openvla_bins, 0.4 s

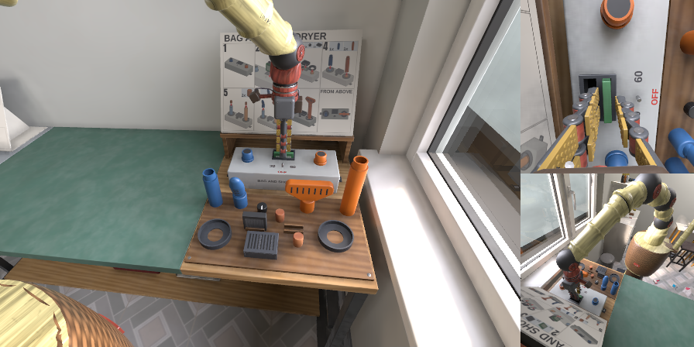R 71 -76 756, 4 76 65, -10 65 -75, 21. Base. Camera 517, -5 -75 -66

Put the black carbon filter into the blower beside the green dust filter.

115 121 84 127 89 94 120 128 128 128
